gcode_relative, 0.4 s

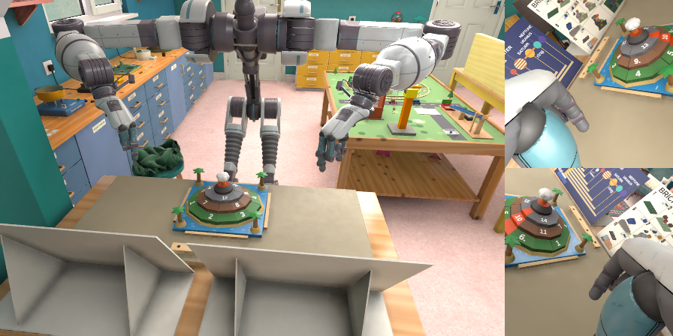R 576 -309 165, -1 2 -100, 76 65 0, 40, tips 21 17 154, 21 99 155, 8 54 92. L 576 314 166, 0 -1 -100, -77 64 0, 40, tips 21 -16 153, 21 -99 155, 9 -55 93. Base. Camera 1430 183 648, -85 -10 -52, -12 99 0

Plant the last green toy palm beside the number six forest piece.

T1 G91 G1 X1.2 Y-4.7 Z0.3 A-0.5 B-0.7 C0.0 S39.4
T2 G91 G1 X0.0 Y0.0 Z0.0 A0.0 B0.0 C0.0 S40.1
